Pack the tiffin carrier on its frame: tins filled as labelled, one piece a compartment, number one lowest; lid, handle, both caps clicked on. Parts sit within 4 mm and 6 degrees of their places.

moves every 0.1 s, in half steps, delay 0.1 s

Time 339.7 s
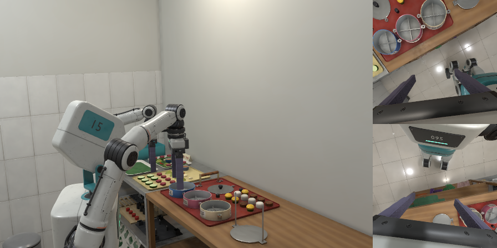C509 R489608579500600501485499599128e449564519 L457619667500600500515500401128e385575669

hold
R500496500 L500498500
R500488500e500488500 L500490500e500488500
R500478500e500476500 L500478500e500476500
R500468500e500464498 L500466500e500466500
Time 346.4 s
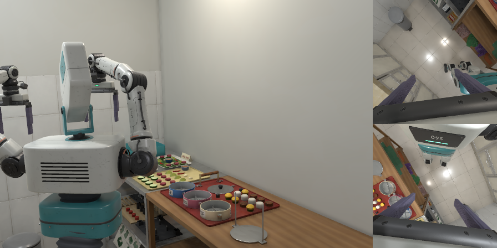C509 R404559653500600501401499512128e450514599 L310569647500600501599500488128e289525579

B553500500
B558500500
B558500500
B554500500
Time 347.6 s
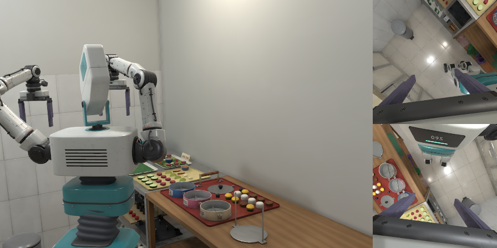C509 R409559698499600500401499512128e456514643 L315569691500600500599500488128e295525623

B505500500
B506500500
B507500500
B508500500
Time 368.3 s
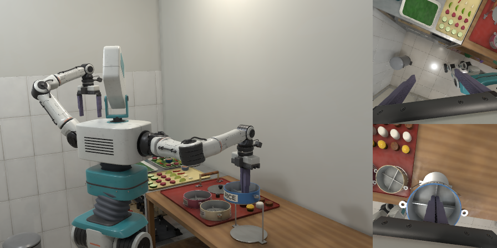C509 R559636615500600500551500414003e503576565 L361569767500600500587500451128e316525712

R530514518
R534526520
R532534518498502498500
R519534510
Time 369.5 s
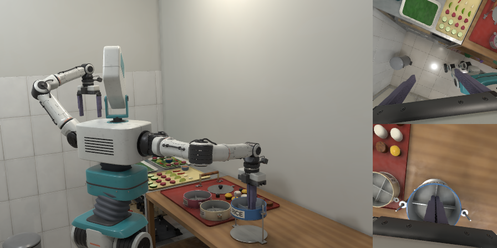C509 R567660619500600499550499414003e512578570 L361569767500600500587500451128e316526712

R500566500
R500558500
R498548500
R498534500
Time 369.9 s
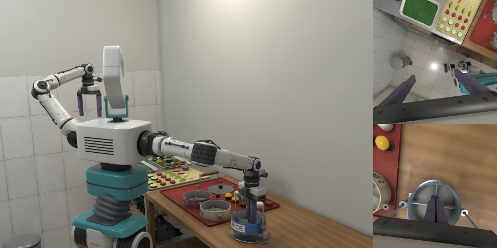C509 R567674619500600499551499414003e515579572 L361569767500600500587500451128e316525712

R500522500
R500510500
hold
hold
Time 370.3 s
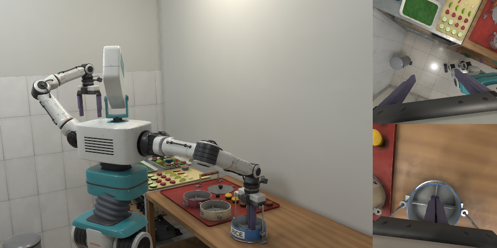C509 R567678619500600500551499414003e516579573 L361569767500600500587500451128e316525712

hold
hold
R500500498
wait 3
R500500500500500500540
R500500500500500500540
R500500500500500500540
R500500500500500500540
R500500500500500500540
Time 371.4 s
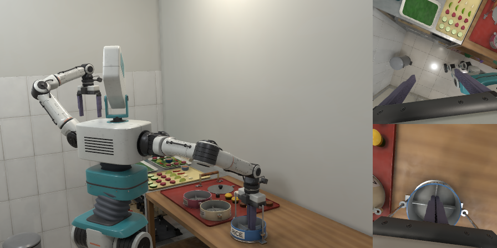C509 R567678619500600500550500414006e516579573 L361569767500600500587500451128e316525712

R500500500500500500519
hold
hold
R500490500
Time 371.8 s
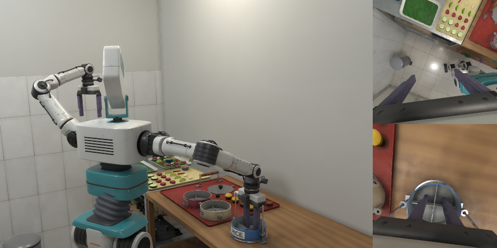C509 R567678619500600500550500414047e516579573 L361569767500600500587500451128e316525712

R500470500
R500448500e483502488
R500430500
R501430512500498502500
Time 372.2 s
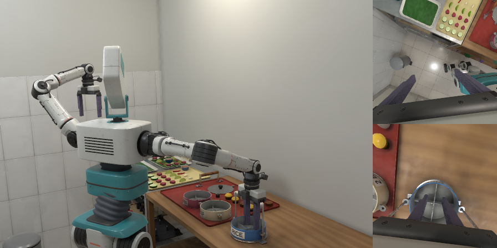C509 R567672619500600500550499414047e514579572 L361569767500600500587500451128e316525712

R502442532500496502500
R505462561498490502500
R506480585496482504500
R509492600496476504500
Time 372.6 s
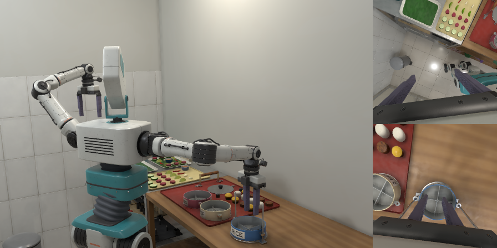C509 R567659626500600499554499416047e516579573 L361569767500600500587500451128e316526712

R508498604496474504500
R508502604496476504500
R508504602498476504500
R508506602498474504500
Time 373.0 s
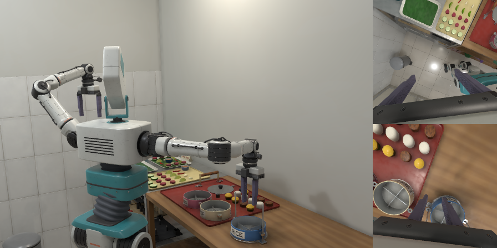C509 R569658649497600495568498427047e531582589 L361569767500600500587500451128e316526712

R508508604496474502500
R506510603496476502500e543518598
R508510602498476504500e535512601
R508510602498474504500
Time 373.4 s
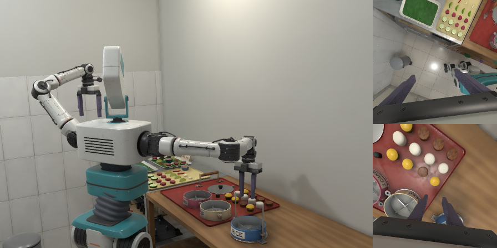C509 R570660671496600491581499442047e542586609 L361569767500600500587500451128e316525712

R508514602496474502500
R509516600496476502500
R509516598498476502500
R506516587498478502500
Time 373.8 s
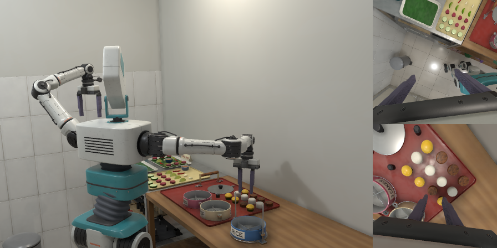C509 R572663694494599487591500458047e546589634 L361569767500600500587500451128e316525712

R506516573498486500500
R506516553500492500500
R504514533
R502510516
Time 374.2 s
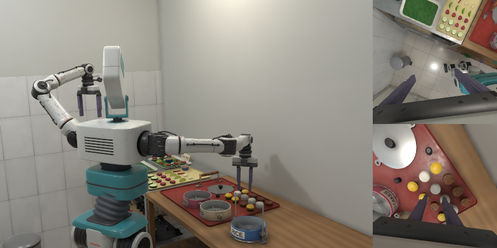C509 R573667710494599485595501469047e544592653 L361569767500600500587500451128e316525712

hold
R500500502500500498500
R500500500
hold
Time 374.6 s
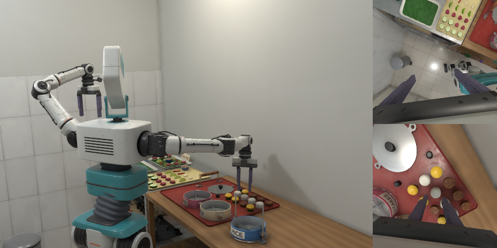C509 R573668712495599485595500470047e543593656 L361569767500600500587500451128e316525712

hold
R502512500
R502526500
R502538500
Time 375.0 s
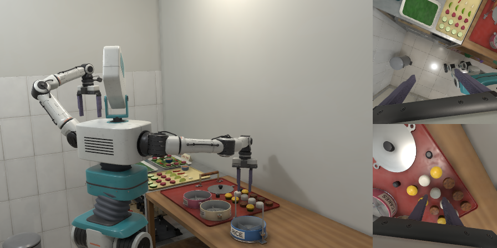C509 R573670712495599485595500469047e543593656 L361569767500600500587500451128e316525712

R500540498
R500532500
R500522500
R500512500
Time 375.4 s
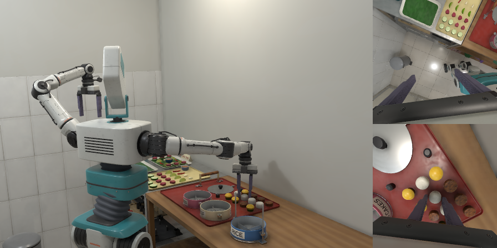C509 R573677712495599485595500470047e542596657 L361569767500600500587500451128e316525712

hold
hold
R500500500500500500491
hold
hold
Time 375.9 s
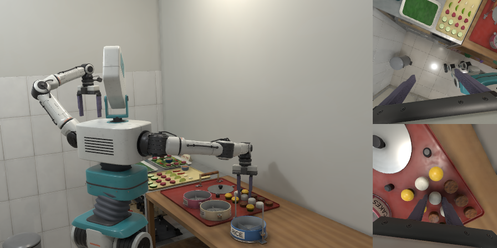C509 R573678712495599485595500469039e542597658 L361569767500600500587500451128e316525712

hold
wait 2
R500478500
R500454496
R500434484
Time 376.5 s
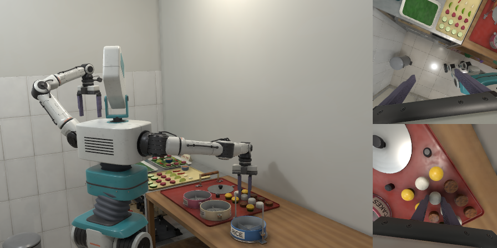C509 R573675712495599485595500470039e542595656 L361569767500600500587500451128e316525712

R494428463
R492440433
R489460408500498502500
R488476396
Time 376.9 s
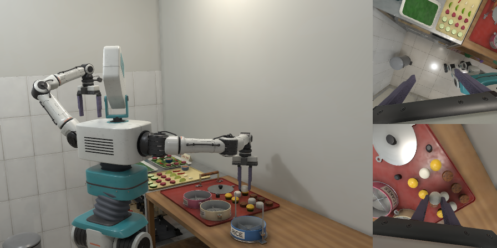C509 R572662701496599485595499470039e546589639 L361569767500600500587500451128e316525712

R488484394500498502500
R488490392
R490494392
R492496392498498502500
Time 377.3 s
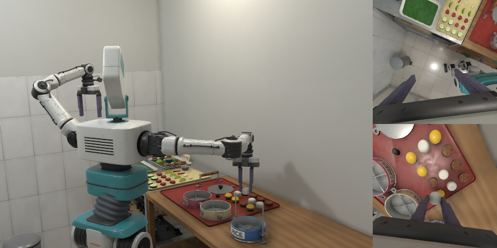C509 R570658681496599485596500471039e545587621 L361569767500600500587500451128e316525712

R492496392
R493500390
R493502390500498502500
R492502392e451488418
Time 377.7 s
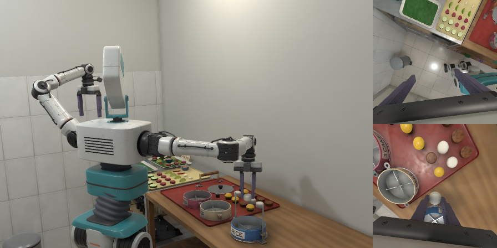C509 R569658654496599485596500472039e536583595 L361569767500600500587500451128e316525712

R490504392e446490423
R488506394e444490429
R486506394500498500500e439486435
R482510397e436486440
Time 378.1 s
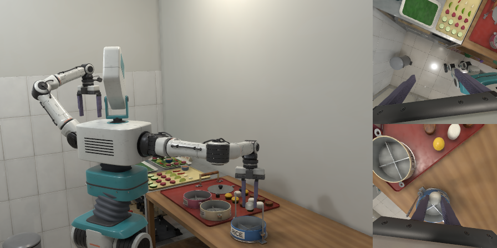C509 R567659633496599485596500473039e526581582 L361569767500600500587500451128e316526712

R477512401e438488448
R475512417e444490459
R477512435e455492471
R483512456
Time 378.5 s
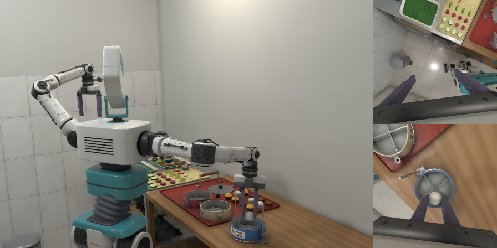C509 R562661612496599485597500474039e512578570 L361569767500600500587500451128e316525712

R489510475
R495506489
R498502498
hold
